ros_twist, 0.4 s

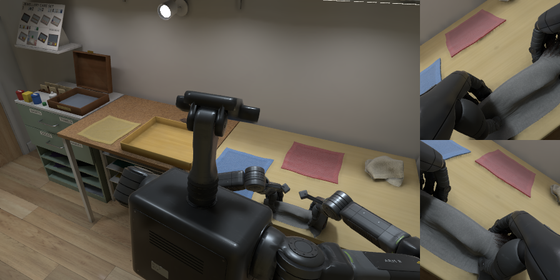R 500 -175 767, -5 20 -98, 98 21 0, 25, tips 16 25 124, 22 66 125, 4 64 125, -12 59 122, -27 61 109. L 488 -41 768, -1 -21 -98, -100 4 0, 25, tips 16 -26 124, 21 -66 125, 4 -66 125, -13 -60 122, -27 -62 109. Base. Camera -337 -272 1602, 71 46 -54, 54 -84 -1

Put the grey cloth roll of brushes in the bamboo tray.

right_twist: {linear: {x: -0.001, y: 0.000, z: 0.021}, angular: {x: 0.00, y: 0.00, z: 0.00}}
right_gripper: {position: 0.009}
right_thumb: {thumb_x: 0.000, thumb_y: 0.000, thumb_z: 0.000}
right_index: {index_x: 0.000, index_y: 0.000, index_z: 0.000}
right_middle: {middle_x: 0.000, middle_y: 0.000, middle_z: 0.000}
right_ring: {ring_x: 0.000, ring_y: 0.000, ring_z: 0.000}
right_little: {little_x: 0.000, little_y: 0.000, little_z: 0.000}
left_twist: {linear: {x: 0.000, y: 0.000, z: 0.020}, angular: {x: 0.00, y: 0.00, z: 0.00}}
left_gripper: {position: 0.016}
left_thumb: {thumb_x: 0.000, thumb_y: 0.000, thumb_z: 0.000}
left_index: {index_x: 0.000, index_y: 0.000, index_z: 0.000}
left_middle: {middle_x: 0.000, middle_y: 0.000, middle_z: 0.000}
left_ring: {ring_x: 0.000, ring_y: 0.000, ring_z: 0.000}
left_little: {little_x: 0.000, little_y: 0.000, little_z: 0.000}
cmd_vel: {linear: {x: 0.000, y: 0.000}, angular: {z: 0.000}}
